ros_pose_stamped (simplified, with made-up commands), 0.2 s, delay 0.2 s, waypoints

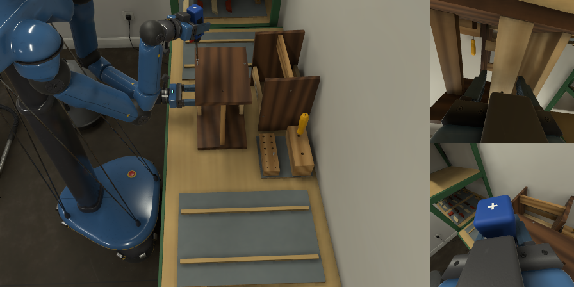R 503 93 454, 65 67 -35, 72 -69 0, 46. L 489 76 120, 100 2 0, -2 100 0, 66. Base. Camera 526 -1026 1278, 1 59 -80, 100 -2 0
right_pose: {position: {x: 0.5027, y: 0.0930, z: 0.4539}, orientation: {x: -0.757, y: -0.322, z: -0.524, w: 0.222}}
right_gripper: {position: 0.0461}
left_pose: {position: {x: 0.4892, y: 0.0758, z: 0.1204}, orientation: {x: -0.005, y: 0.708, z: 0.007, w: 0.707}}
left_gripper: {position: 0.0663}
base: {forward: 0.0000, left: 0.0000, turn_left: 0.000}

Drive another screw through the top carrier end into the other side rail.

right_pose: {position: {x: 0.5027, y: 0.0930, z: 0.4359}, orientation: {x: -0.759, y: -0.321, z: -0.525, w: 0.215}}
right_gripper: {position: 0.0366}
left_pose: {position: {x: 0.4885, y: 0.0767, z: 0.1214}, orientation: {x: -0.006, y: 0.705, z: 0.007, w: 0.710}}
left_gripper: {position: 0.0263}
base: {forward: 0.0001, left: -0.0001, turn_left: -0.001}
